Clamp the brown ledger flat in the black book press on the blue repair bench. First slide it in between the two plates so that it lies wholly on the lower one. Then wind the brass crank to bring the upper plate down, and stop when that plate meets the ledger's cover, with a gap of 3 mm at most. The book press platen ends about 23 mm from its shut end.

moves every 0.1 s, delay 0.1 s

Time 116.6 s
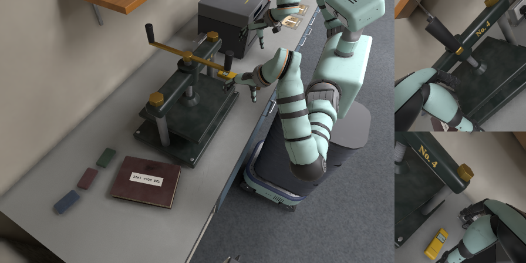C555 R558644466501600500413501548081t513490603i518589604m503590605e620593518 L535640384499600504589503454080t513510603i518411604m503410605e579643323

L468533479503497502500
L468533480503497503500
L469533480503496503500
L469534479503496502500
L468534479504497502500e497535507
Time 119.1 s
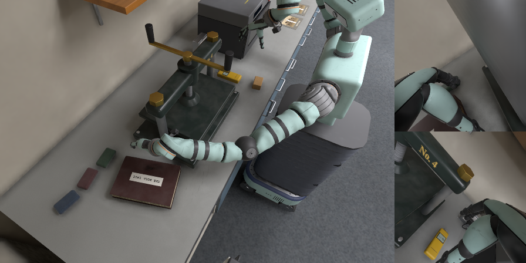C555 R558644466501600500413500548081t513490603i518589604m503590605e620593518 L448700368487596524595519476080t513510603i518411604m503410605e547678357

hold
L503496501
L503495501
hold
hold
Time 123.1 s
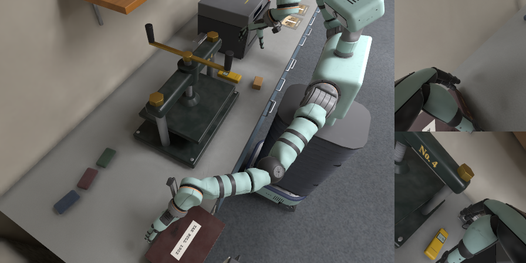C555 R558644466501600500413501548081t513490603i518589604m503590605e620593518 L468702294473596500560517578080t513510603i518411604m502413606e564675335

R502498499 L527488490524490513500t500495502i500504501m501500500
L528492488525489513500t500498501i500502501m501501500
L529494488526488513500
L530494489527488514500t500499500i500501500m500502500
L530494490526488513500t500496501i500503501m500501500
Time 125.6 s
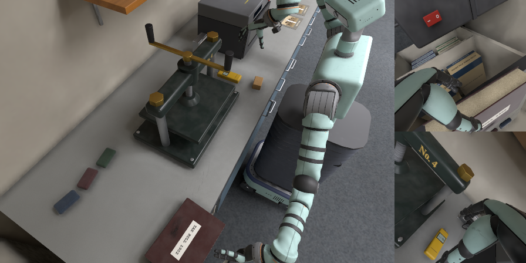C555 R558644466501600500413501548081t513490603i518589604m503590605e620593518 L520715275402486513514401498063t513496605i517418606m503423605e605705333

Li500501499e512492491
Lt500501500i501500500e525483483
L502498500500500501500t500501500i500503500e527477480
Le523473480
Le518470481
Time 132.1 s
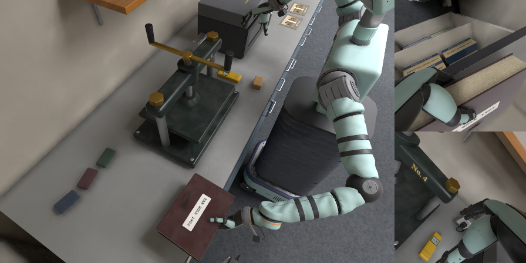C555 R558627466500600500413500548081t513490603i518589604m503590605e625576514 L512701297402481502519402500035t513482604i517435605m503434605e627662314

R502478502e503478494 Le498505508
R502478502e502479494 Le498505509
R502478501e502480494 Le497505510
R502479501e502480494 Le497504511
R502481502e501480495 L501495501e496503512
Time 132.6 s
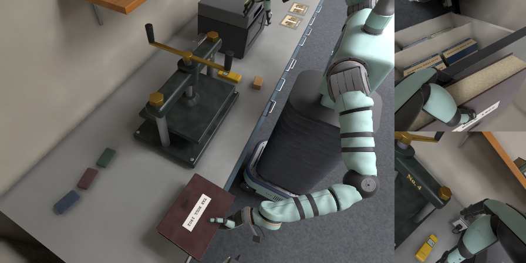C555 R558617466500600500412500548081t513490603i518589604m503590605e628564512 L512701297402481502519402500035t513482604i517435605m503434605e626662318

R502482502e500481496 Le496503513
R502483502e500484496 Le496503512
R502486502e500486496 Le496502510
R502488501e500489495 Le496501508
R502490501e500491496 Le497501507
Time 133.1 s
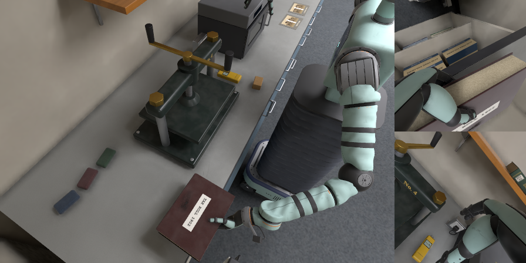C555 R558607466500600500413500549081t513490603i518589604m503590605e629554511 L512701297402481502519402500035t513482604i517435605m503435605e624662323

R502492501500500500500e499493496 Le497502507
Re499496497 L501494502
hold
R502498502
L502495501
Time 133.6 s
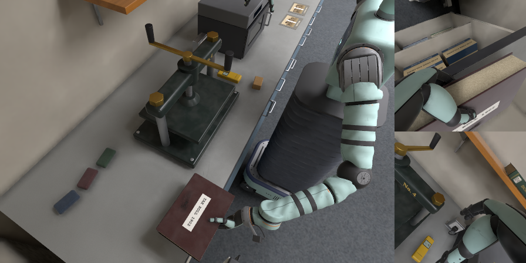C555 R558605466500600500413500549081t513490603i518589604m503590605e629551511 L512701297402481502519402500035t513482604i517435605m503435605e623661325

hold
hold
L502495503t505469489
L504495506
L506495510e506501501
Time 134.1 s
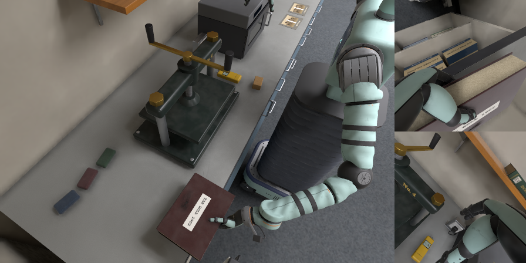C555 R557605466500600500413500549081t513490603i518589604m503590605e629551511 L512701298402481502519402500035t513482604i517435605m503434605e624661325

L508495514e509498499
L510495518e511493496
L513495522501499501500e512486491
L514494528e504467480
L516494533501500502500e490450472
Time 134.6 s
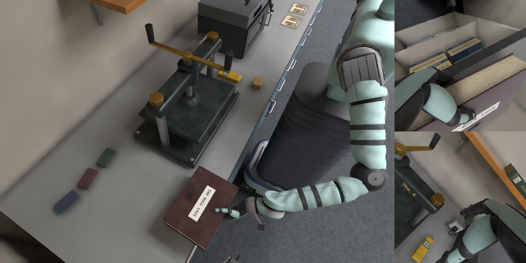C555 R557605466500600500413500549081t513490603i518589604m503590605e629551511 L516701305402481501519402500035t512482604i517435605m503434605e629655321

L519496534e487458480
L518496535502500501500e495478492
L518495534e500490497
L518495533e502496499
L518495533501500501500e502500500
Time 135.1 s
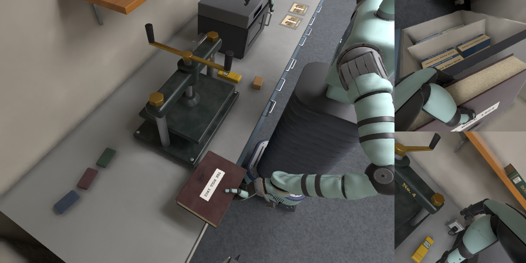C555 R557605466500600500413500549081t513490603i518589604m503590605e629550511 L527701324402482500518402499034t512482604i517435605m503434605e625635311

L517495533e505504501
L517496533501500502500e506509503
L517496532501499502500e507511504
L517496532e508512504
L518497533e508514505
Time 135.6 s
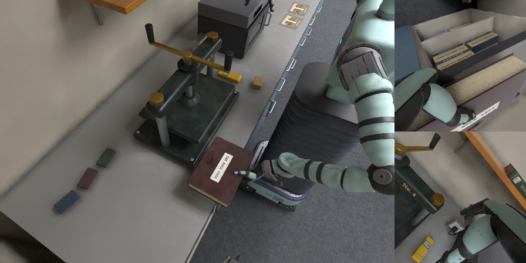C555 R558605466500600500413500549081t513490603i518589604m503590605e629551511 L535701340402482498518402499035t512482604i517435605m503434605e626636312

L518496533e509515506
L517496532501500502500e510518508
L518497532e511520510
L518497532501499501500e513520510
L518496532e512521513
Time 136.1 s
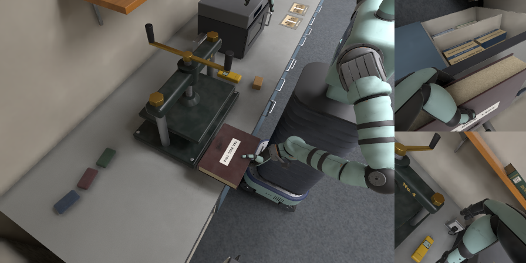C555 R558605466500600500413500549081t513490603i518589604m503590605e629551511 L546701359402482497518402499035t512482604i517435605m503434605e631645315

L518497532e513522515
L518497532501500501500
L518497532
L517497531
L514497530501499502500
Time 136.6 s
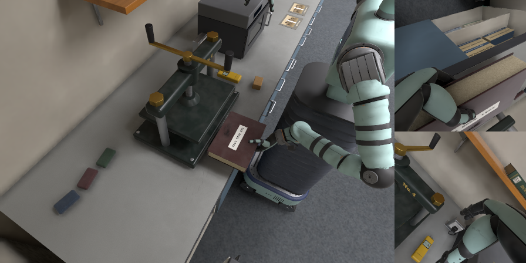C555 R558605466500600500413500549081t513490603i518589604m503590605e629551510 L554701374402483496518402499035t512482604i517435605m503434605e638657324

L509497528
L502497525
L493497521
L486497519
L481498518
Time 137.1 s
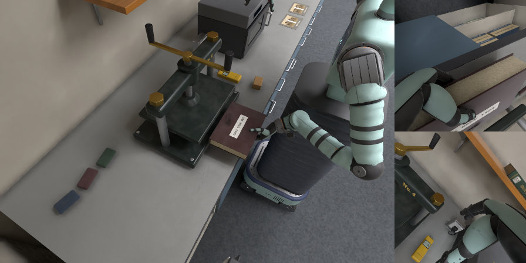C555 R558605466500600500413500549081t513490603i518589604m503590605e629551510 L556701390402482495518402499035t512482604i517435605m503434605e641668335

L478498517501500500500
L477499516501500499500
L476500516501501499500
L475500516500501498500
L475500515500500497500
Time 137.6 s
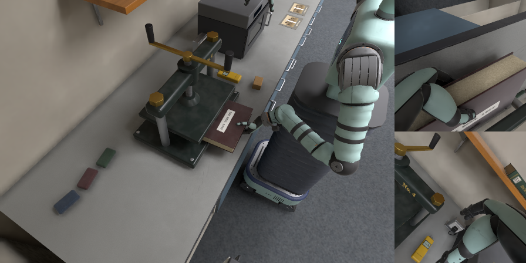C555 R557605466500600500413500549081t513490603i518589604m503590605e629551510 L543703398401485495515401499035t512482604i517435605m503434605e630677343

L477499514500500495500
L481498512500500493500t505472490i500522495m500514497
L488497508500500493500t504476492i500520495m500512497
L494498505499500494500t503482495i500514497m500509498
L498499503t501494499i500505499m500503499
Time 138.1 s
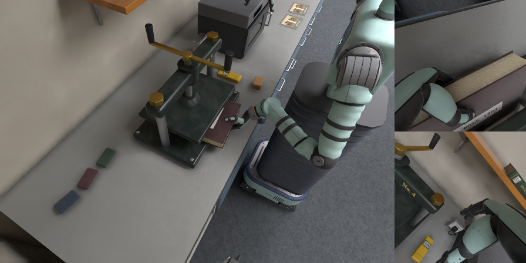C555 R558605466500600500413500549081t513490603i518589604m503590605e629551510 L532703404400496495504400500034t513481604i517435605m503434606e617681350

Lt500501501i499500500m500500499
L501498500501501499500t500502501i499500500m500499500
Lt500503500i500499500m500499500
Lt500503500i500499500m500498500
Lt500507500i500496500m500495500
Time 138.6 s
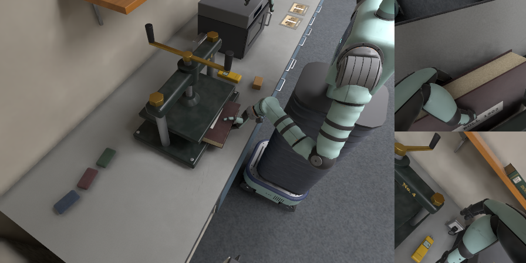C555 R558605466500600500413500549081t513490603i518589604m503590605e629551510 L531704405400498495502400500040t513484605i517432605m502431606e615681350

Lt500511500i501491500m501491499
Lt500509500m501494500
Li501497500m501498500
Lt500502500i500502500m500503500
Li500504500
hold
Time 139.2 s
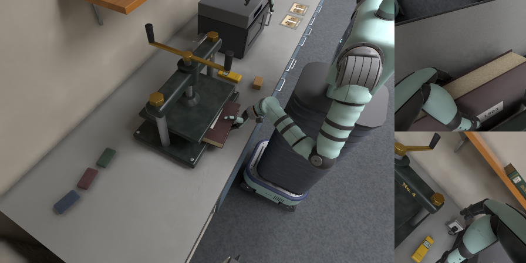C555 R558605466500600500413500549081t513490603i518589604m503590605e629551510 L531704405400499495501400500056t513494605i518425606m503426605e615681350

Lm500501500
hold
L504497500t500501500i500498500m500498500
L517497497
L530496494499500500500t500502500i500497500m500497500
L529495494497501501500t500502500
L520496494493502502500t500504500i500497500m500497500
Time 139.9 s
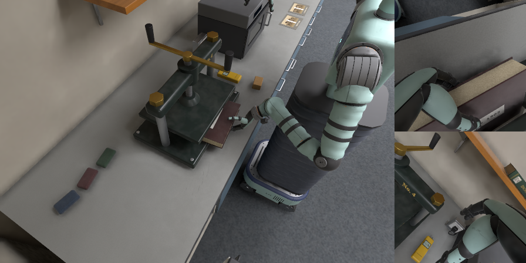C555 R557605466500600500413500549081t513490603i518589604m503590605e629551510 L538703403400499496501400500057t513495605i518425606m503425605e620680348

L514497494485504503500t500503500
L510497493477507504500t500503500i500497500m500497500
L508497492473509504500t500502500
L506496491471509504500t500504500i500497500m500497500
L505495491471509505500t500503500
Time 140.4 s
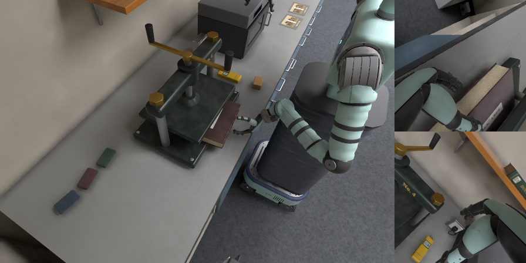C555 R558605466500600500413500549081t513490603i518589604m503590605e629551510 L545702400400495506507404527064t513499605i518422606m503422605e626678344

L505495492471509505500t500503500i500497500m500497500
L504496494471509505500t500502500m500497500
L503497495472509505500t500503500i500497500m500496500
L502498496471509504500t500503500i500497500
L500499497471510504500t500503500i500497500m500497500
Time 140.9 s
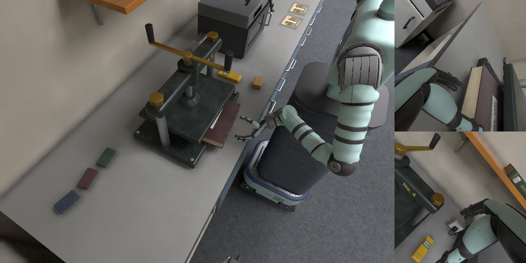C555 R558605466500600500413500549081t513490603i518589604m503590605e629551510 L547701396404496528524438574074t512504605i518417606m503417605e628676341

L499499499471510505500t500503499i500497499m500496500e495495493
L498500501471509505500t500503499
L496500502473508504500t500504499i500497499m500496500
L495500503477508504500
L491500506486505502500
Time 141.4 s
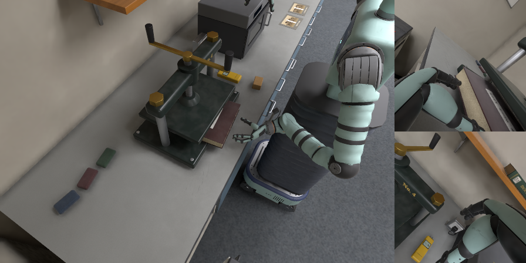C555 R558605466500600500413500549081t513490603i518589604m503590605e629551510 L546702396411510544542487590080t512509604i518415606m503412606e626674338

L486500509495502501500
L479499513
L472499517
R501499501 L467499520
L465498521m501502500
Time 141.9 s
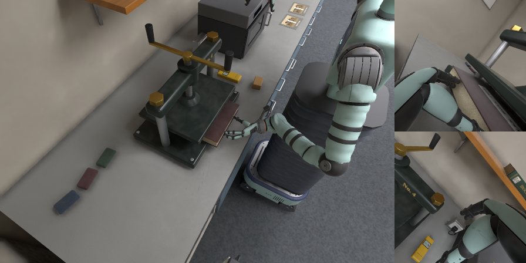C555 R558605466500600500413500549081t513490603i518589604m503590605e629551510 L536703402412513546547500588080t512511603i518411604m503409605e619677343

L465498521t501499500
L467499520499500499500
L474498516
L486498510
L511497495t501498501e504497492
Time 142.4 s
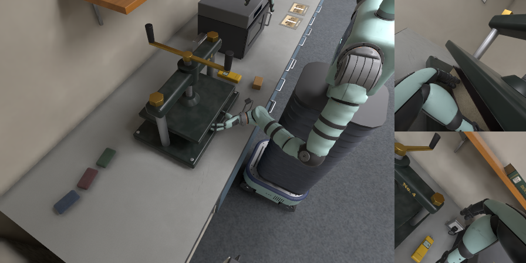C555 R558605466500600500413500549081t513490603i518589604m503590605e629551510 L518703412412514546547500588080t513511603i518411604m504410605e605681353

L534496482
L545495476t500500501
R504498499500500500500 L544496476
L528497485
hold
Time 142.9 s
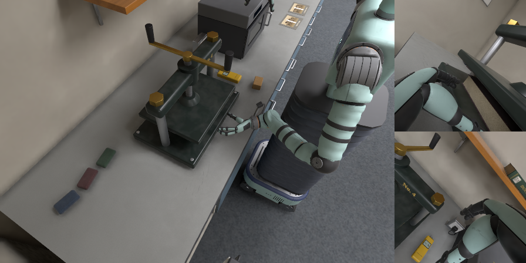C555 R558605466500600500413500549081t513490603i518589604m503590605e629551510 L533702403413515546547500588080t513511603i518411604m504411605e616678344

hold
hold
R500499502
L502498500
hold
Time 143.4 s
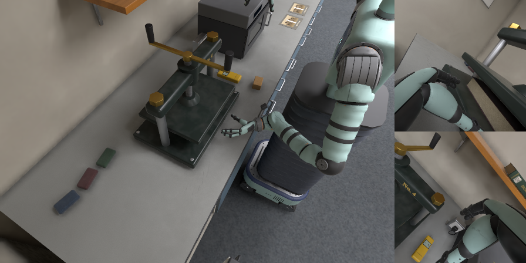C555 R557605466501600500413500549081t513490603i518589604m503590605e629551510 L535702402413514546547500588080t513510603i518411604m504411605e618677342

L503498499
hold
hold
hold
L509492510499513503500t500499500i500501500m500501500
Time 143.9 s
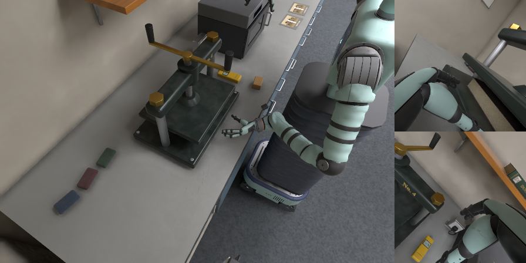C555 R558605466500600500413500549081t513490603i518589604m503590605e629551510 L536702402412514546547500588080t513510603i518411604m504411605e618677342

L518486520498526506500t500497501i500503501m500503500
L522485522497530507500t500495502
L522485522497531506500t500490503i500505502m500504501
L521484523497531506500t499500500i500502500m500501500
L521484524497531507500t499495501i500506501m500503500
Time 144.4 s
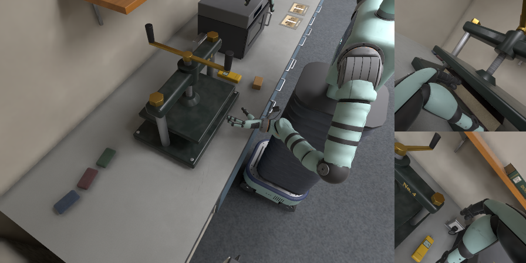C555 R558605466500600500413500549081t513490603i518589604m503590605e629551510 L545695413442510581581510557076t513503605i518415606m504414605e611666331

L521484525497531507500t500502499i500499500m500501500
L520484525497531507500t500499499i500499499m500504500
L519484525497532507500t500500499i500497498
L520484525497532507500t500498500i500499499m500504500
L520483525496531506500t500498500i500498499
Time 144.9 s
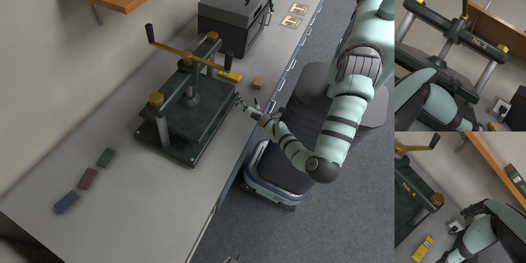C555 R558605466500600500413500549081t513490603i518589604m503590605e629551510 L556688426488510599597522509071t513503605i517420607m504418605e595653325

L520483526496531506500t500496500i500500498m500504500
L519482527496531506500t500497500i500497499m500501500
L518480528495531506500t500488501i500502500m500504500
L515476527494527505500t500497500i500498499m500504500
L510473525492522503500t500497500i500504499m500505500
